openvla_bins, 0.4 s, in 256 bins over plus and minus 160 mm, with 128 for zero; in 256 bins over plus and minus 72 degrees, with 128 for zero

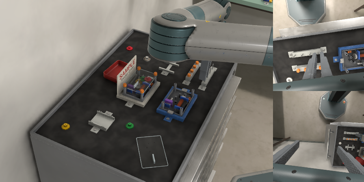R 419 -550 1318, -3 75 66, -53 55 -65, 128. L 236 -56 1314, -3 75 66, -45 58 -68, 12. Base. Camera 858, 3 -75 -66

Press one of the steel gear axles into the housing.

128 128 128 128 128 128 255 129 121 122 128 128 128 0 128 128 128
